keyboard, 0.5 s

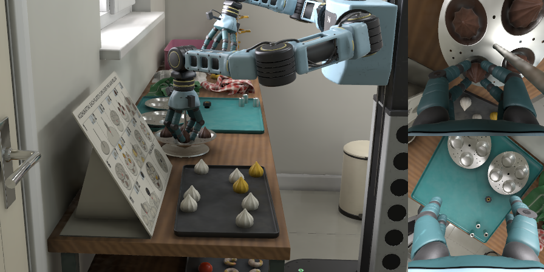R 52 344 2095, -29 94 -18, -53 0 85, 112, tips 19 -66 131, 19 66 131, -19 66 131, -19 -66 131. L -51 499 1598, 1 100 0, 84 0 54, 15, tips 18 15 130, 19 -16 131, -19 -16 131, -19 16 130. Base. Camera 564, 0 30 95, 100 -1 0

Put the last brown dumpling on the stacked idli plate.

L> f1 z6 thumb 0 5 0 index 0 -5 0 middle 0 -6 0 ring 0 5 0
